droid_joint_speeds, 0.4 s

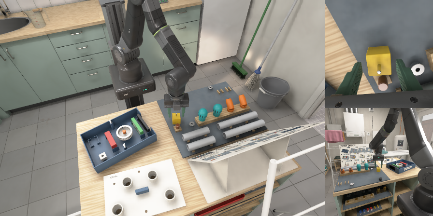R joints -23 38 92 0 50 42, 516 127 65, 0 0 -100, 32 95 0, 54. Torso joints 467. Base. Camera 1084 -108 800, -64 19 -74, 33 94 -5

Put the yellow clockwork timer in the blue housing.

[0.00, 0.04, 0.01, 0.00, -0.06, 0.00, 0.51, 0.000, 0.000, 0.000, 0.000]
